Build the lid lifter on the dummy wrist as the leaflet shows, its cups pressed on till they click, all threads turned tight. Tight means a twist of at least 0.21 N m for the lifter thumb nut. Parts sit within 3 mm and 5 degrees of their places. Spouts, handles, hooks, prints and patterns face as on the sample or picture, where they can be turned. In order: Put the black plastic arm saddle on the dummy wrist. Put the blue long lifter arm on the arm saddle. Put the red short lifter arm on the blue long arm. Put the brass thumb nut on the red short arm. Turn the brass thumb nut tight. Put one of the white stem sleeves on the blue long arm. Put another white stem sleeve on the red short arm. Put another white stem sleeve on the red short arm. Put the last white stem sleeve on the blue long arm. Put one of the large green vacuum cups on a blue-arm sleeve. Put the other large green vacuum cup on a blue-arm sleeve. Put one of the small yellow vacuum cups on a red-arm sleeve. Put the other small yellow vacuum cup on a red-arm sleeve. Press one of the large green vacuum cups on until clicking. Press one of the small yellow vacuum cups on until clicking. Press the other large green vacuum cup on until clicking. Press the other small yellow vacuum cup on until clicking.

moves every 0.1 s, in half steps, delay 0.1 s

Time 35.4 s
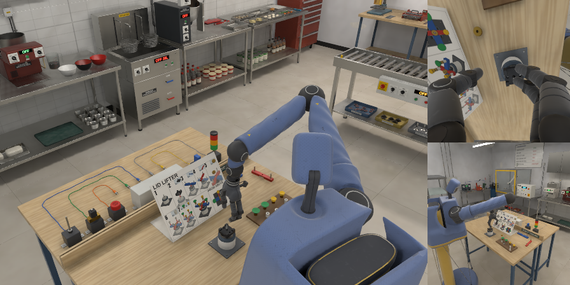C532 R519798584489599510539514409065t500455677i515543678m485543678e617676628

R515490579517552532500
R515492581515554532500e578522504
R515494581511556531500e569522501
R515496581504556528500e563526500
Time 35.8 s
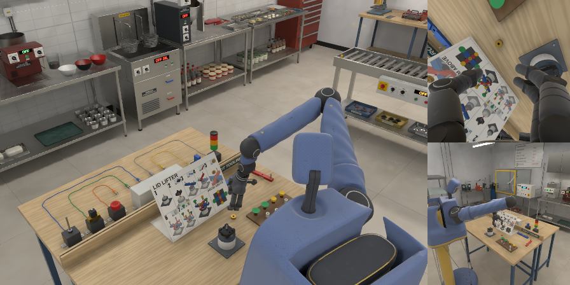C532 R522796602474593528497528404065t500455677i515543678m485543678e632680629

R513498581498558527500e561532500
R513498581494558523500e557530501
R513500581489558522500e548528498
R511500583489560522500e544524499
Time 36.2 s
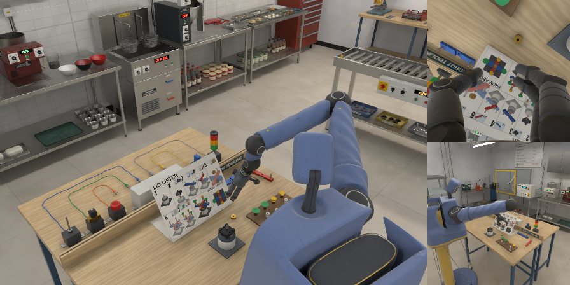C532 R525796620472589537453521414065t500455677i515543678m485543678e643685629

R511500581489560522500
R511498579490558524500
R511498579490558524500
R509498582488558524500e532524499
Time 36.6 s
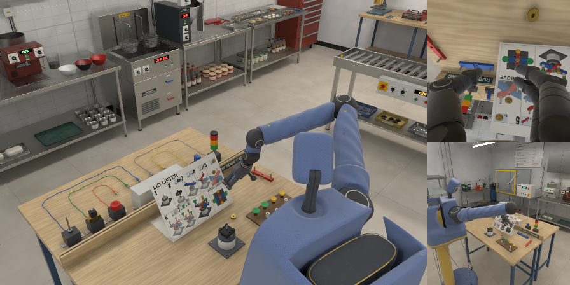C532 R528797638475588541419503442065t500455677i515543678m485543678e650690629

R507500582488558524500e526524500
R507500582485556523500e516520499
R505502584483556519500e507522503
R505506584476556514500e493518505
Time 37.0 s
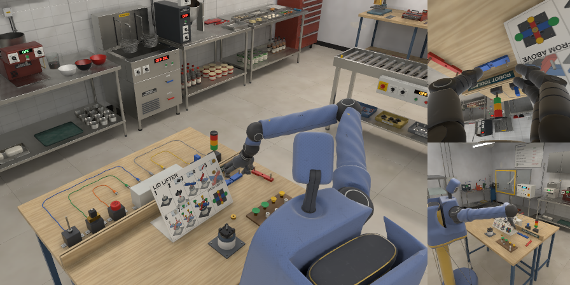C532 R530797657478588541403484482065t500455677i515543678m485543678e653693629

R505510584471554511500e479514507
R505510584469554507500
R505514584468552501500
R507526584465550497500e432522517
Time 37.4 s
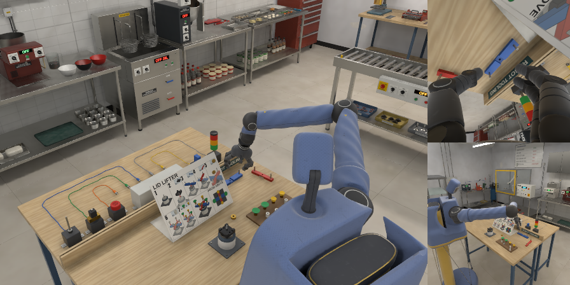C532 R531800675486595528406478525065t500455677i515543678m485543678e645696631

R505534580467548497500e417504513
R503542570475544496500e417508511
R503546558481538497500e425528512
R504548538488528498500e445540511
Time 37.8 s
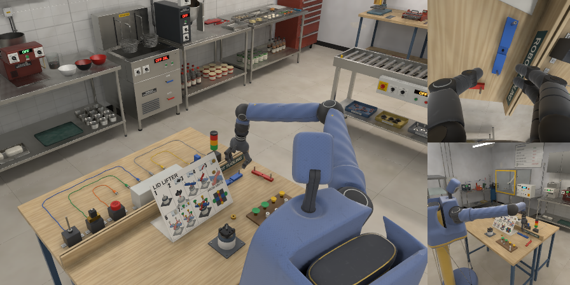C532 R533809692495599509420490559065t500455677i515543678m485543678e629698633

R503546522492522499500e461540508
R502538510498514498500e474530504
R501528504500508500500
R500514498502504500500
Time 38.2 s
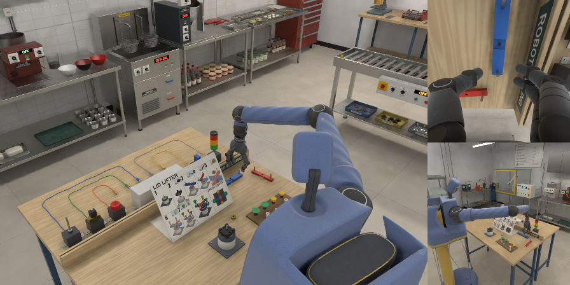C532 R534819697497600504429495570065t500455677i515543678m485543678e624704634

hold
hold
hold
hold
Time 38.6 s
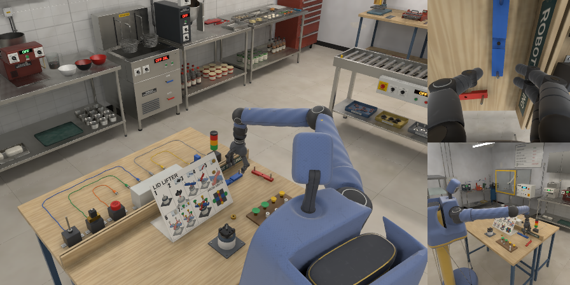C532 R534820697497600504430495571065t500455677i515543678m485543678e624704634

hold
hold
R497494496
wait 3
R497506494t500505500i500495500m500495500
R495518495
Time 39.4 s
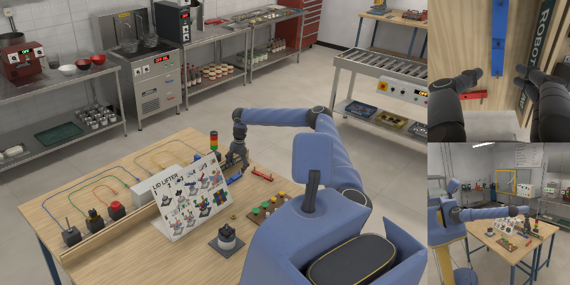C532 R533820697496600504430494571065t500455677i515543678m485543678e624705635

R495530495498500500500t500505500i500495500m500495500
R495536495t500505500i500495500m500495500
R499540494t500505500i500495500m500495500
R499536496t500505500i500495500m500495500
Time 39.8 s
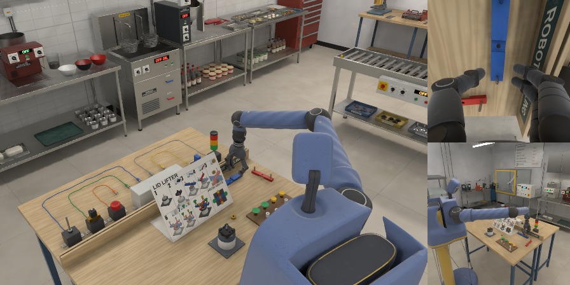C532 R532827696496600503430495571053t500462677i515537678m485537678e622709635

R502528498t500505500i500495500m500495500
R500518498t500505500i500495500m500495500
R500510498t500505500i500495500m500495500
R499506496t500505500i500495500m500495500
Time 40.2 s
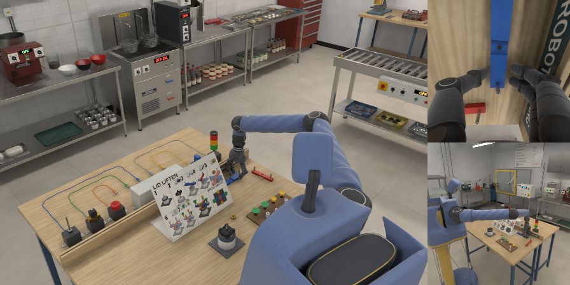C532 R532833696496600503430495571041t500468677i515532678m485532678e622713635

Rt500505500i500495500m500495500
Rt500505500i500495500m500495500
Rt500500499i500495500m500495500
Rt500499500i500495500m500499500
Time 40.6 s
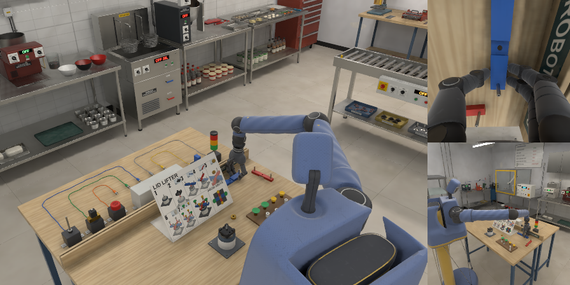C532 R532834696496600503430495571032t500472677i515526678m485526678e622713635

Rt500509497i500494498m500494498
Rt500519494i500489496m500488496
Rt500527490i500483494m500483494
Ri500483494m500483494
Ri500482494m500482494
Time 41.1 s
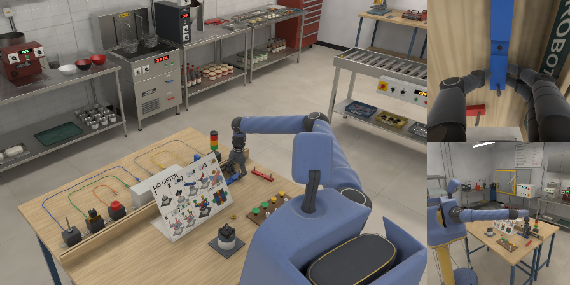C532 R532834696496600503430495571028t500474676i515524678m485525678e622713635

hold
R500494498
R500480498e492488499
R500460498502498500500e494478499
R499434494504490499500
R500416490506482501500
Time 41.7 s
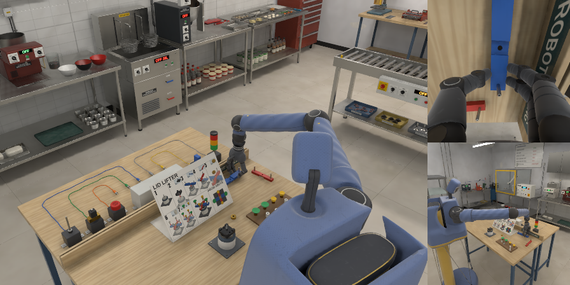C532 R532828696497600505428494569028t500474676i515525678m485525678e623708635

R504398485512472502500
R508390476519462503500e557442489
R514390463527456504500e578438483
R518402448531454503500e590444478
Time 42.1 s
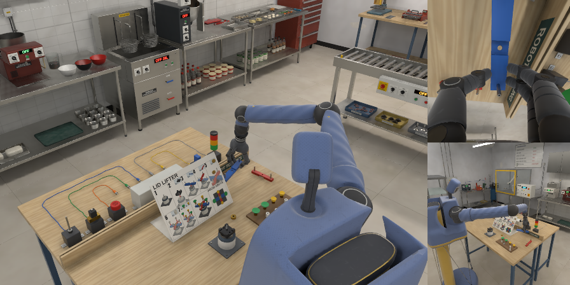C532 R534806692492598517413485547028t500474676i515525678m485525678e637695632

R524424433533452501500
R528442423532452497500
R530466412531450493500
R527482404529448489500e570492479
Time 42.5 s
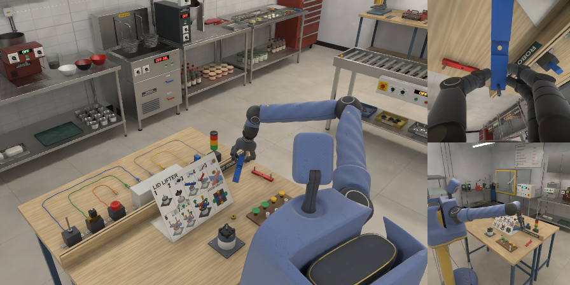C532 R540794677484592537402480508028t500474676i515525678m485525678e656688626

R514492400524448486500e544492485
R498492399520448483500e521490491
R490498398515446479500e501490496
R483496404511446478500
